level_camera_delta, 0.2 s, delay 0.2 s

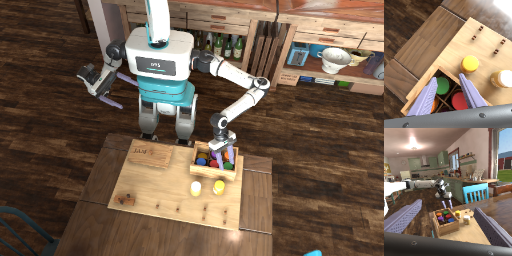R -282 949 944, 88 7 -47, -47 25 -85, 128. L 198 1192 713, 22 93 -31, -82 0 -58, 54. Base. Camera 1325, 2 79 62, 100 -2 0

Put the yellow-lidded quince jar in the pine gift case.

R500500500 L478503437527500519516 B500500500
